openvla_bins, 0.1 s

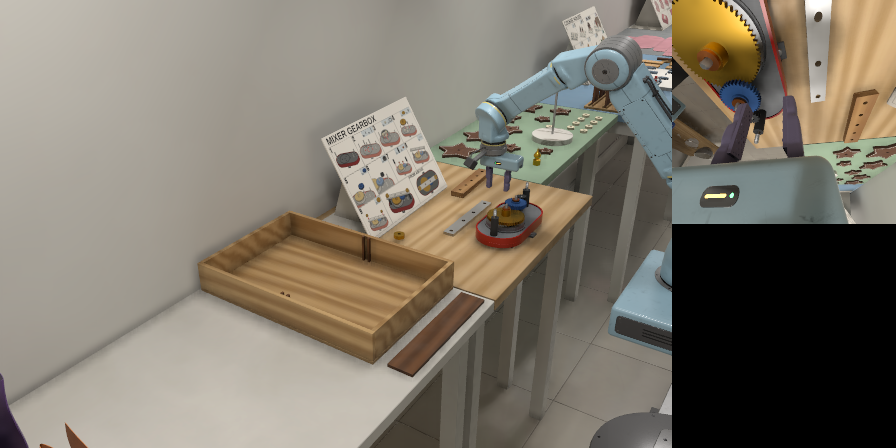R 415 -109 1797, 6 89 45, -80 -23 55, 37. Base. Camera 1702, -4 -89 -46

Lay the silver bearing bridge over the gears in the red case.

116 132 137 128 128 128 133 128 128 128
